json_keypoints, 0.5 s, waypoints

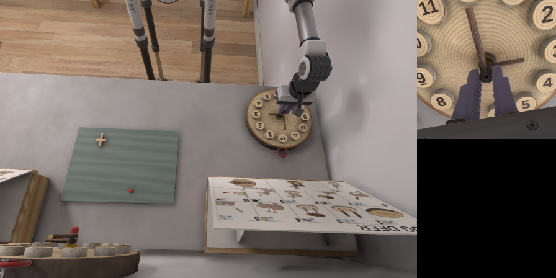R 579 396 858, 0 -1 -100, -6 -100 1, 15. Base. Camera 970 70 1558, -38 7 -92, 5 100 5
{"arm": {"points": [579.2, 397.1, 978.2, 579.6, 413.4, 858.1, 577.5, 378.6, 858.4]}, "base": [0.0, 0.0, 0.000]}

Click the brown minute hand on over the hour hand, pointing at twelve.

{"arm": {"points": [579.1, 396.9, 969.4, 579.4, 409.3, 849.3, 577.8, 382.6, 849.5]}, "base": [-0.2, 0.0, 0.000]}
